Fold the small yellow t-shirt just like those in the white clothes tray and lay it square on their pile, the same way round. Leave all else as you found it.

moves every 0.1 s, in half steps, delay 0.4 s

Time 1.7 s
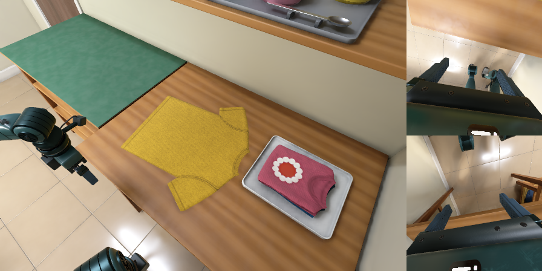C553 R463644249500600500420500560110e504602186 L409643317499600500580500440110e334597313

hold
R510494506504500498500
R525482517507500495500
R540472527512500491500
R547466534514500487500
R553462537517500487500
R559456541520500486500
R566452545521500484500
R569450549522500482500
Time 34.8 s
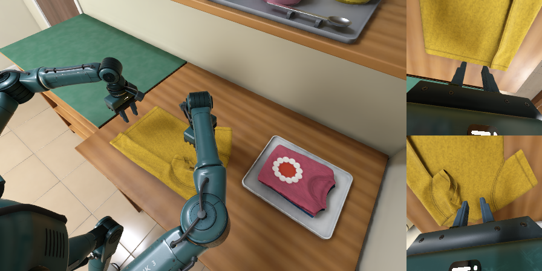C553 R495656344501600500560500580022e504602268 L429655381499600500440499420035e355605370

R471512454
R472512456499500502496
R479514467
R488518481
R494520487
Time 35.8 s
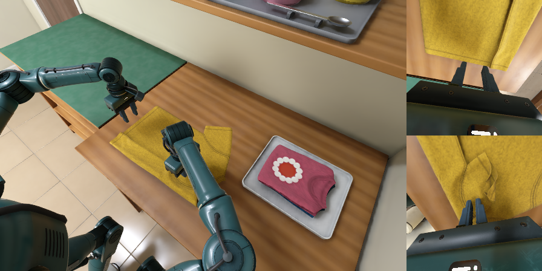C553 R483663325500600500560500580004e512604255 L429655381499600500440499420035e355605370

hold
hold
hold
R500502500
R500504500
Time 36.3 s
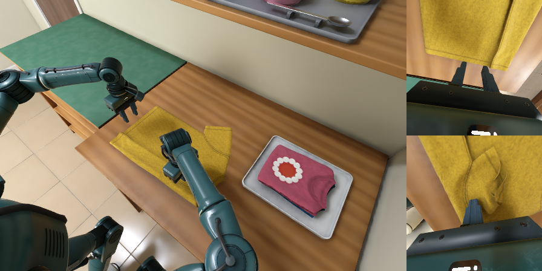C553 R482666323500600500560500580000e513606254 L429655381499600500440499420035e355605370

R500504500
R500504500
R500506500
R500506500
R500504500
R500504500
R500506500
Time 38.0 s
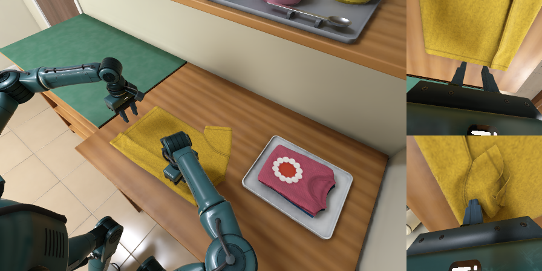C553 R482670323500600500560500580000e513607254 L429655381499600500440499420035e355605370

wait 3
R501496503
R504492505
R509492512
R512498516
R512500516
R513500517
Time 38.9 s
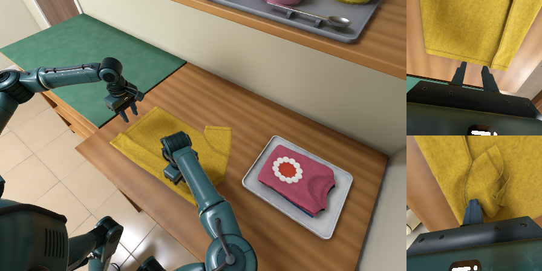C553 R482669324500600500560500580000e512607255 L429655381499600500440499420035e355605370

R513500517
R513500517
R512500519
R512500519
R513500517
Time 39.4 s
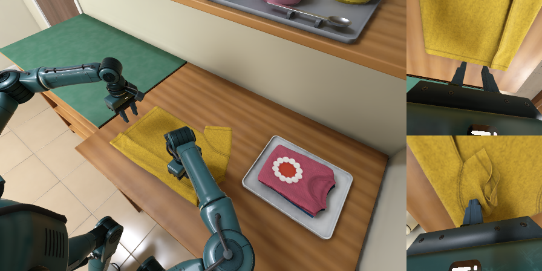C553 R485669328500600500560500580000e511607257 L429655381499600500440499420035e355605370

R513500517
R513500517
R512502519
R512502519
R513500517
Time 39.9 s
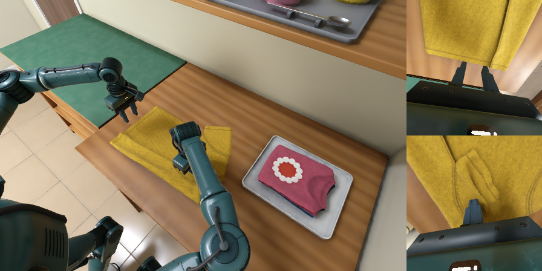C553 R489669332500600500560500580000e510608260 L429655381499600500440499420035e355605370

R513500517
R513500517
R513500517
R513500517
R512500519
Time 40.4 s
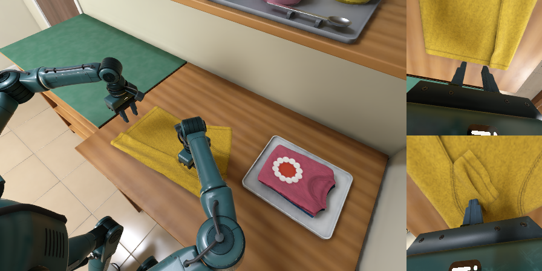C553 R492669337500600500560500580000e508608263 L429655381499600500440499420035e355605370

R512500519
R513500517
R513498517498500499510
R513486517498500499508
R512472516500500500513
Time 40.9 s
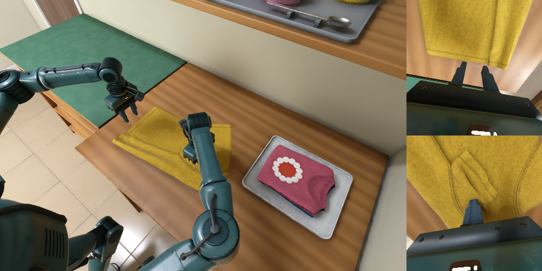C553 R496669342500600500560500580000e506609267 L429655381499600500440499420035e355605370

R512464516
R512464516501500498510
R512464516
R510466515
R506478510
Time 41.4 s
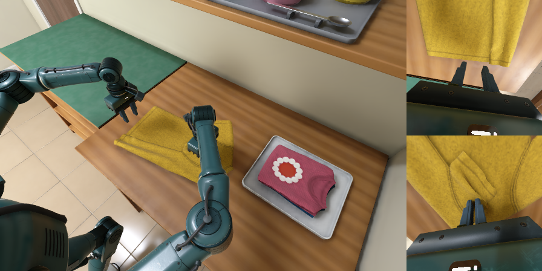C553 R499665346500600500560501580013e503607271 L429655381499600500440499420035e355605370

hold
hold
hold
R499506497500496500503
R501512494500490500506
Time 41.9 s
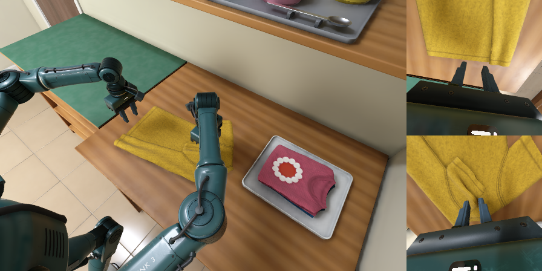C553 R502657349500600500560500580020e500605274 L429655381499600500440499420035e355605370

R501518494500484500500
R501520494500482500504
R502522492499480502500
R502524492499480502503
R502522492500480500500
R502522492500480500503
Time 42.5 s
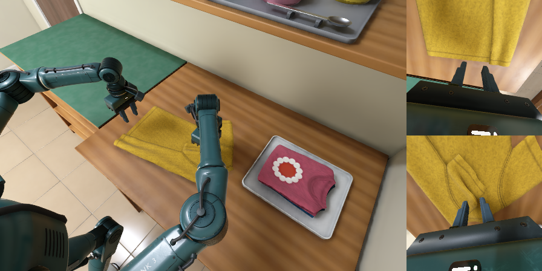C553 R502660348500600500553500585030e502606273 L429655381499600500440499420035e355605370

R501518494500484500500
R500514496500488500500
R499506497500492500500
hold
R500500500
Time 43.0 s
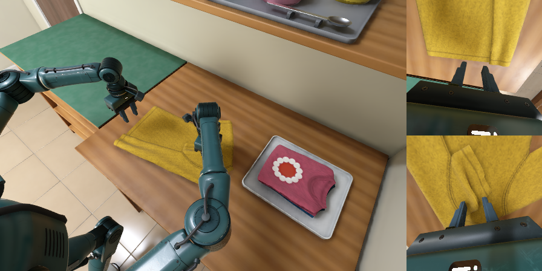C553 R502666346500600500537500593036e503609271 L429655381499600500440499420035e355605370

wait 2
R500502500
R500504500
R500506500
R500506500
R500506500
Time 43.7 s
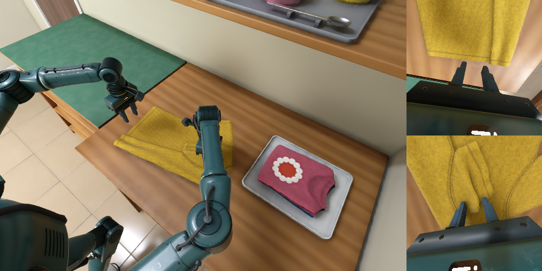C553 R502667346500600500533500594036e504610270 L429655381499600500440499420035e355605370

hold
R500504500
R500504500
R500506500
R500506500
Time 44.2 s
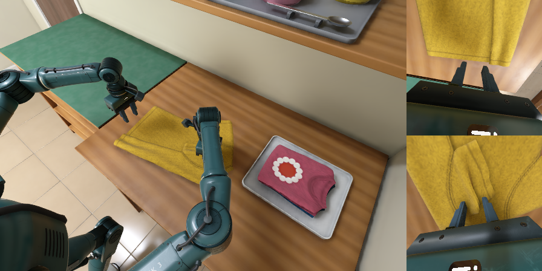C553 R502669346500600500533500594036e504610270 L429655381499600500440499420035e355605370

hold
R500504500
R500506500
R500500500
hold
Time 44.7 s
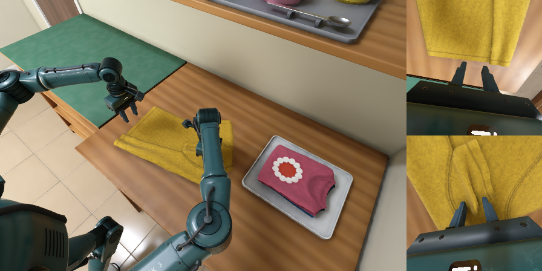C553 R502670346500600500533500594036e504611270 L429655381499600500440499420035e355605370

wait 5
R500498500
R500496500
hold
hold
hold
R500498500500500500493
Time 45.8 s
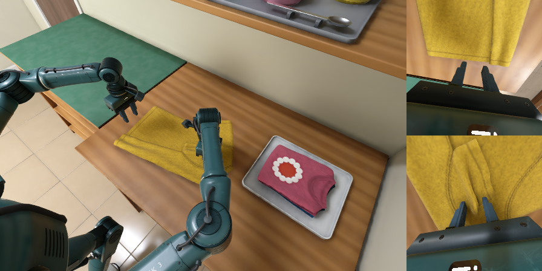C553 R502669346500600500533500594036e504611270 L429655381499600500440499420035e355605370

R500496500500500500490
hold
hold
hold
R500500500500500500494
hold
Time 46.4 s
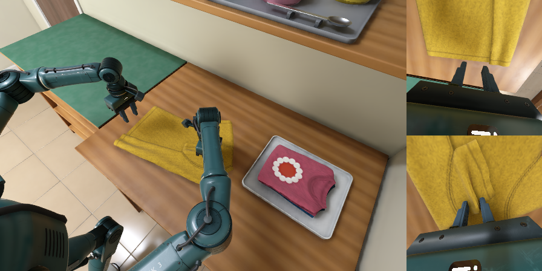C553 R502669346500600500533500594026e504610270 L429655381499600500440499420035e355605370

hold
hold
R500500500500500500497
hold
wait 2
R500500500500500500494
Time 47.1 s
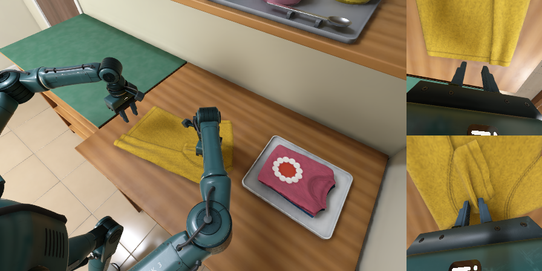C553 R502669346500600500533500594017e504610270 L429655381499600500440499420035e355605370

hold
hold
hold
R500500500500500500497
hold
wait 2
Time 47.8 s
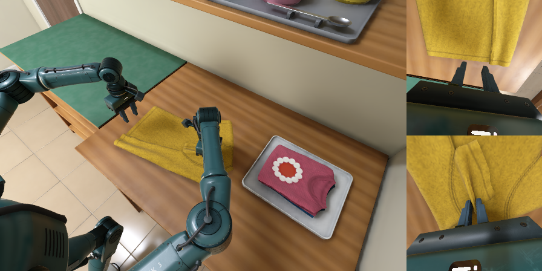C553 R502669346500600500533500594011e504610270 L429655381499600500440499420035e355605370

R500502500500500500497
hold
hold
hold
hold
R500500500500500500490
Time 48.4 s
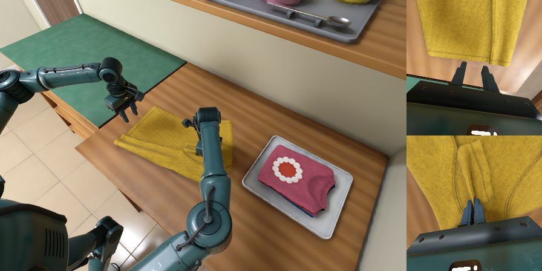C553 R502669346500600500533500594004e504610270 L429655381499600500440499420035e355605370

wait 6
R498492499
R498486496
R499482495
R499482495
R499482495
R499482495501500498500
R499482495
R498484496
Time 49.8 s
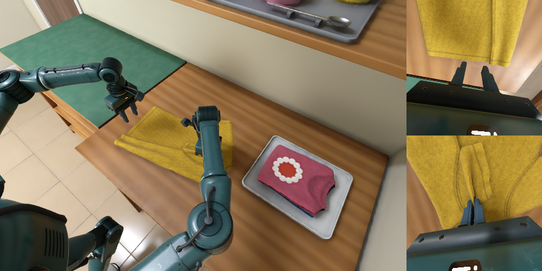C553 R502666345500600500533500595004e504609269 L429655381499600500440499420035e355605370

R498490499
hold
hold
hold
R496494491503500499500
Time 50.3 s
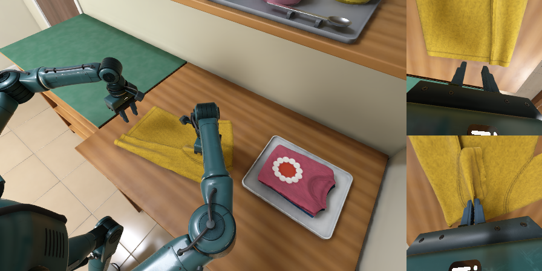C553 R501661344500600500533500595004e505607268 L429655381499600500440499420035e355605370

R491488483506502497500
R490482478509502496500
R486482476508502498500
R485480473506502497500
R486478471509502496500
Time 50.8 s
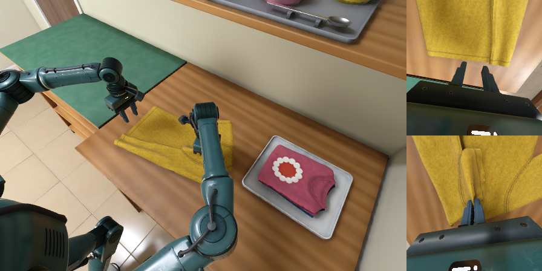C553 R501660342502600502533497594004e507606265 L429655381499600500440499420035e355605370

R486478469510502494500
R484478468510504494500
R482476467510504494500
R483476465512504495500
R484478463515504495500
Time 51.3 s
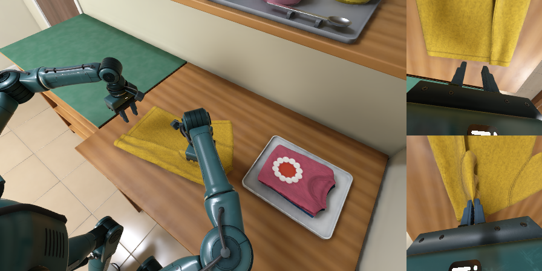C553 R497655335506599511534488593004e512603255 L429655381499600500440499420035e355605370

R485480462516504493500
R483484461514504492500
R483490461513504494500
R483498461512504495500
R482504460514506496500
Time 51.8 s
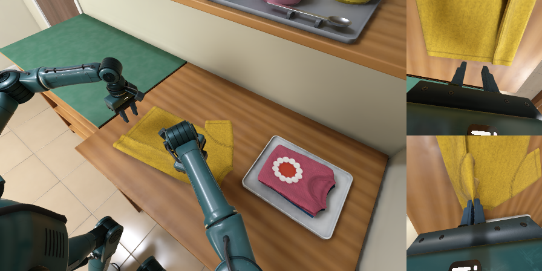C553 R492649325513597523537474589004e515600243 L429655381499600500440499420035e355605370

R481510461514506496500e507502460
R482516462512504495500e505502464
R484518463509504496500
R484520468506504497500
R485520470505504499500
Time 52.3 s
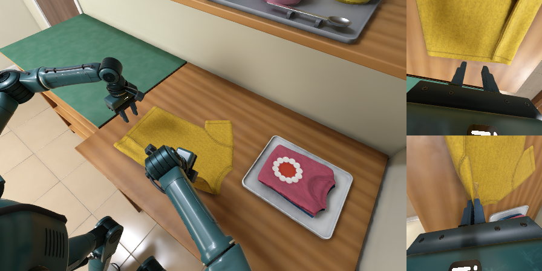C553 R487648314519592534539461584004e517601232 L429655381499600500440499420035e355605370

R487522474505504499500
R489520475
R489518480503502499500
R494510487
R498504496
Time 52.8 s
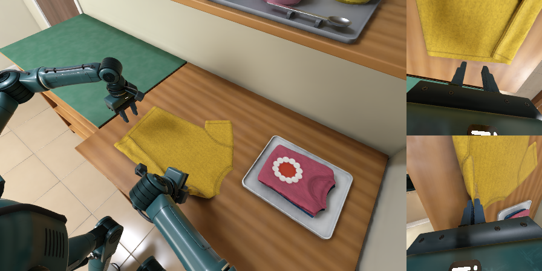C553 R483654306523589539541455579004e518603226 L429655381499600500440499420035e355605370

hold
hold
hold
hold
R503496506503500499500
R507492516
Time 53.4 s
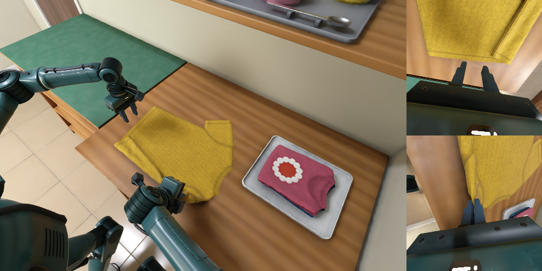C553 R482656303524589540541454578004e518605224 L429655381499600500440499420035e355605370

R509490521503500499500
R508488523503500499500
R509490524504502498500
R511492525504500498500
R514494529
R515496530503500499500
R516500532
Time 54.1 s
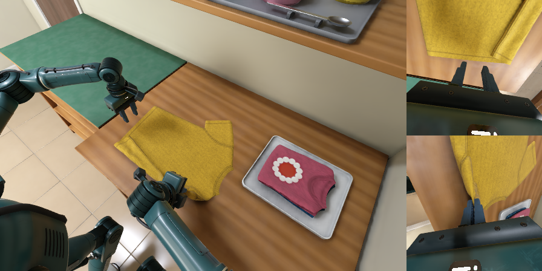C553 R484654308524588542541452577004e518604227 L429655381499600500440499420035e355605370

R518504533501498498500
R518508533e498500520
R519514532e497498517
R517518531498498499500
R516520528497498501500
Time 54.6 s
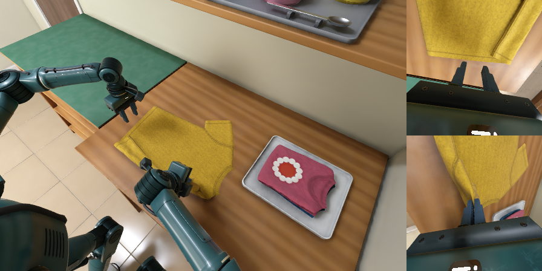C553 R488653316525587543540450577004e518604231 L429655381499600500440499420035e355605370

R514522524496498502500
R513524521495498501500
R512524519494498503500
R510522515494500503500
R507520511490500506500
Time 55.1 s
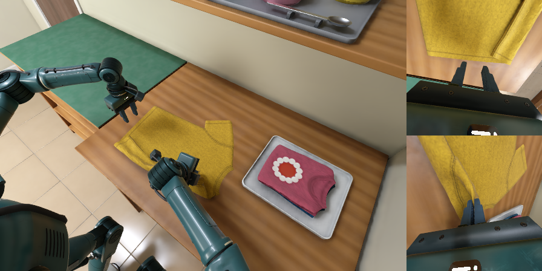C553 R492657324524587542539451578004e518605236 L429655381499600500440499420035e355605370

R504518509484498507500
R505516507483498509500
R504514505484498507500
R502512504486498508500
R501512503487498506500
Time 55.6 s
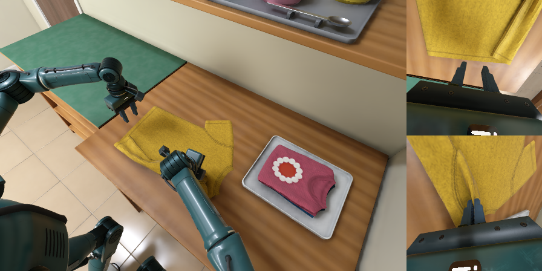C553 R495663328520591535540459582004e517607242 L429655381499600500440499420035e355605370

hold
hold
hold
hold
L499502490500502500500
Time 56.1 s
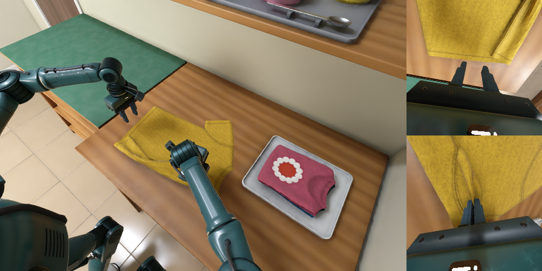C553 R496667329513596523540473587004e516608246 L429655381499600500440499420035e355605370

R500500500499500502500 L498506483500504500497
L498508476500506500500
L497510473500508500500
L496512470500508500500
L496514470500508500496
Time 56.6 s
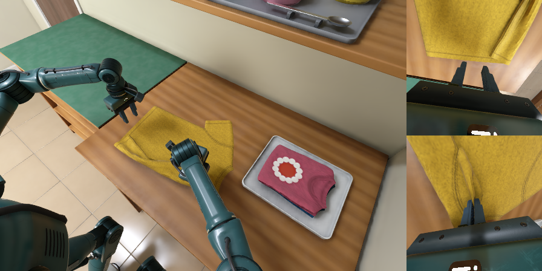C553 R496667329513596523540474588004e516608246 L429656379499600500439500421032e354606370

L496516470498508499500
L496518470498508499500
L494522474500508500500
L493524475500508500500
L495526481500506500500
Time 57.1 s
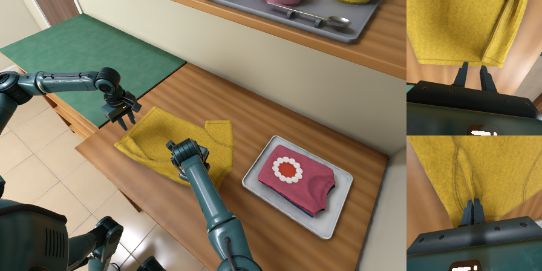C553 R496667329513597523541474588004e516608246 L428659372500600500433500426028e353607371

L496526484500504500497
L495526485
L495522488500502500500
L497512494
hold
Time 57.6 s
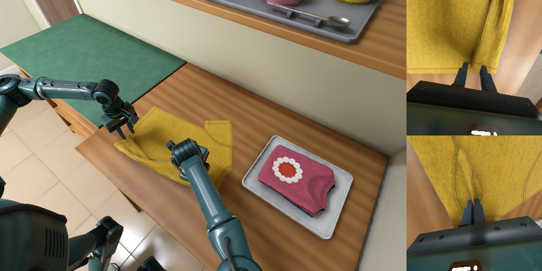C553 R496667329513597523541474588004e516608246 L426665366500600500429500430025e351610371

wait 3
L500502500
L500504500
L500506500
Le500496500
L502504501
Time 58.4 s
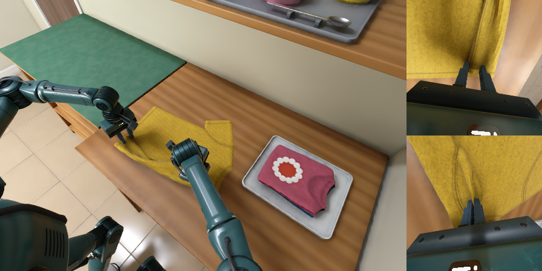C553 R496667329513597523541474588004e516608246 L425668364500600500428500431025e350612371

L502504501
L500506500
L500504500
L500504500
L500506500
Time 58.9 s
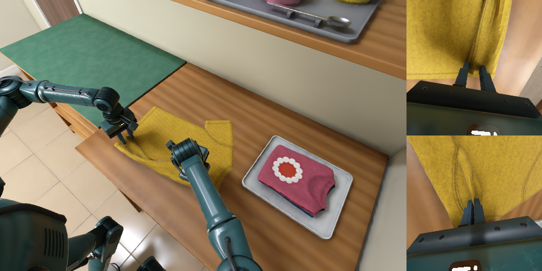C553 R496667329513596523541474588004e516607246 L426669364500600500428500431025e351612371

L500506500
L500506500
L500500500
hold
hold
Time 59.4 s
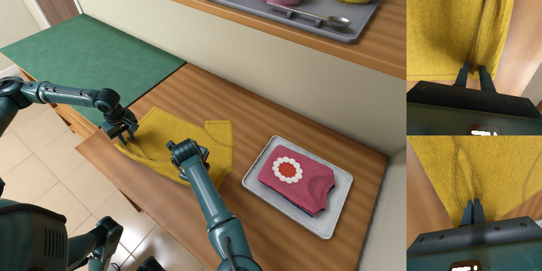C553 R496667329513597523541474588004e516607246 L426671364500600500428500431025e351612371

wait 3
L500498500
hold
L500498500
hold
hold
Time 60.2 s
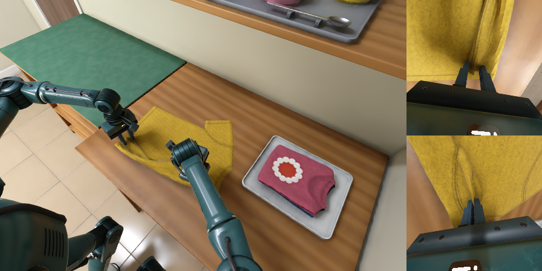C553 R496667329513597523541474588004e516607246 L425671364500600500428500431025e351612371

L498500499500500500494
L498500499500500500490
L498500499
L497500498500500500493
L498500496
L498500496500500500497
hold
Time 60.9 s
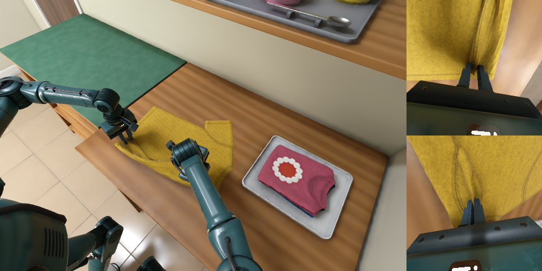C553 R496667329513597523541474588004e516607246 L425670364500600500428500431015e350612371

L498500499500500500506
L498500499500500500495
hold
hold
hold
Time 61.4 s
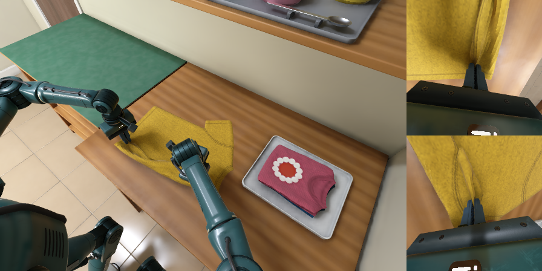C553 R496667329513597523541474588004e516607246 L425670363500600500428500431005e350612371

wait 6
L498496499500498500500
L497492501500496500500
L496490502500494500500
L496490502500492500500
L494490503501492498500
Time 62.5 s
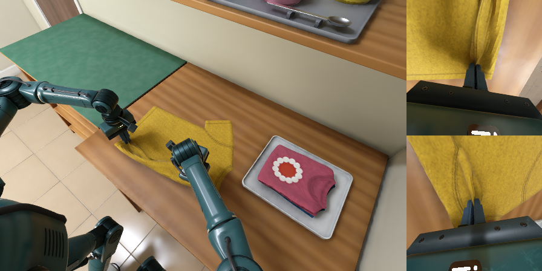C553 R496667329513597523541474588004e516607246 L424670363500600500428500430002e349612371

L494490503501490498500
L493494505500488500500
L493496508499486502500
L492500509500486500500
L493502508500486500500
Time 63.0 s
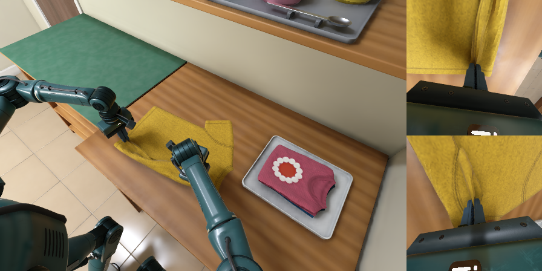C553 R496667329513597523541474588004e516607246 L423667364501600500433501425002e348611371

L493504508500488500500
L493504508500488500500
L493504508500490500500
L494502506500492500500
L498502503500494500500
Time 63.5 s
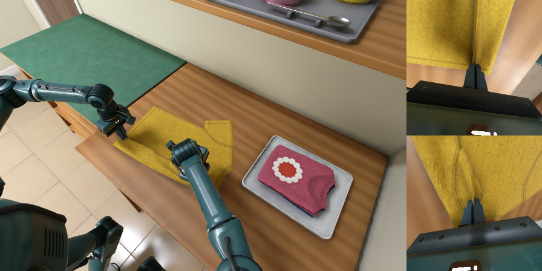C553 R496667329513597523541474588004e516607246 L421667366500600500443500418002e346611371

hold
hold
hold
R498494499504500498500 L498496499504500498500
R497486498510500494500 L498494499508500493500
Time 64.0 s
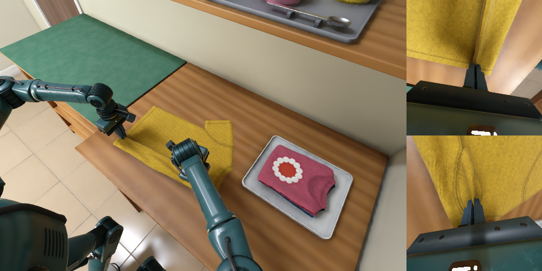C553 R496667329513597523541474588004e516607246 L420668367500600500448500414002e345612371

R497480498513500494500 L498490496514500492500
R497478498514500492500 L499490495515500490500
R496478495515500490500 L498490496517500491500
R495478493515500490500 L498488496517500491500
R493478492515500490500 L497488494517500491500
R492478491515500490500 L496488491514500492500
